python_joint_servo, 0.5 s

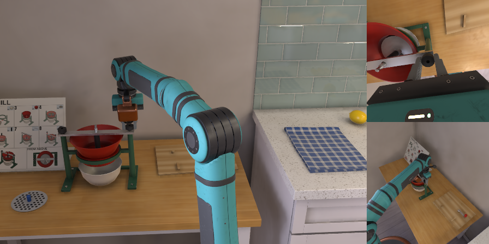R joints -17 3 90 0 86 -157, 669 181 235, 0 0 -100, -11 -99 0, 31. Camera -682 284 902, 88 -20 -44, -23 -97 0
arm.servo_j([-0.289, 0.060, 1.575, -0.001, 1.502, -2.738])
arm.gripper.move(0.031)

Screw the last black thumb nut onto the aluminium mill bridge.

arm.servo_j([-0.289, 0.061, 1.575, -0.003, 1.504, -1.467])
arm.gripper.move(0.000)
